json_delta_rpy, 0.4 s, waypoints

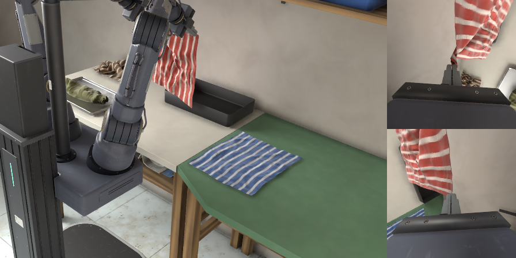R 519 -102 376, 79 0 -62, 62 0 79, 0. L 517 130 377, 79 0 -62, -62 0 -79, 1. Base. Camera -837 -1174 919, 69 53 -49, 63 -77 7

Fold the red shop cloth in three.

{"right": {"position": {"x": -0.8, "y": -6.9, "z": -3.8}, "rotation": {"roll": -0.1, "pitch": 0.8, "yaw": 0.1}}, "left": {"position": {"x": -0.6, "y": -7.5, "z": -4.3}, "rotation": {"roll": 0.3, "pitch": 0.5, "yaw": -0.1}, "grip": 0.00}}
